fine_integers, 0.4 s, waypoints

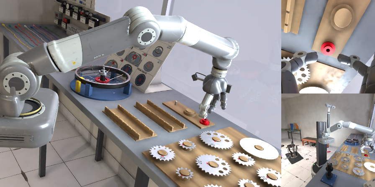R 766 172 51, -1 0 -100, 68 73 0, 44, tips 0 -36 159, 30 120 162, 0 32 159, -30 120 161. Base. Camera 232 -864 552, 21 90 -38, 98 -16 15
76589,17175,5099,-11537,-29156,22,4422,0,-3572,15898,3034,11962,16150,0,3180,15927,-3034,12035,16089,0,0,0

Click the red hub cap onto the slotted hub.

76602,17333,4647,-11562,-29198,18,4782,0,-3701,15813,3034,12515,15671,0,3426,16048,-3034,12535,15689,-4,3,5
